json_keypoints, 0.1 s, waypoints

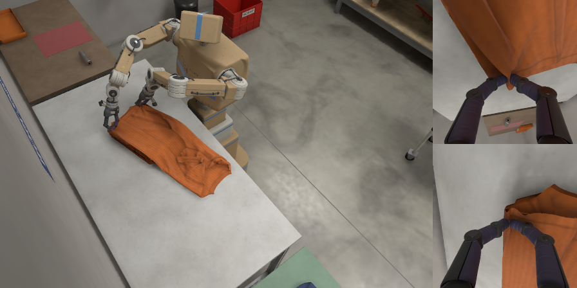R 597 -66 79, 36 15 -92, -88 -27 -39, 0, tips 0 0 144, 0 15 145. L 368 -127 79, 21 -37 -91, 98 12 18, 0, tips 0 15 145, 0 -2 146. Base. Camera 856 1160 1558, -37 -45 -82, -80 60 3
{"right": {"points": [553.5, -84.5, 189.9, 605.5, -63.5, 83.3, 587.8, -68.9, 75.6], "thumb": [0.0, 0.0, 144.4], "index": [0.0, 15.1, 144.6]}, "left": {"points": [343.5, -82.7, 187.5, 378.4, -125.3, 80.4, 358.5, -127.8, 76.8], "thumb": [0.0, 14.9, 145.4], "index": [0.0, -2.0, 145.9]}, "base": [0.0, 0.0, 0.000]}

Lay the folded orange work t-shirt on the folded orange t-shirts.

{"right": {"points": [553.5, -85.4, 182.0, 605.6, -64.7, 75.4, 588.0, -70.0, 67.6], "thumb": [0.0, 27.2, 124.3], "index": [0.0, -26.8, 117.2]}, "left": {"points": [342.9, -82.7, 181.2, 377.8, -125.6, 74.2, 358.2, -128.0, 70.7], "thumb": [0.0, -17.9, 125.9], "index": [0.0, 39.1, 110.9]}, "base": [0.1, -0.7, 0.000]}
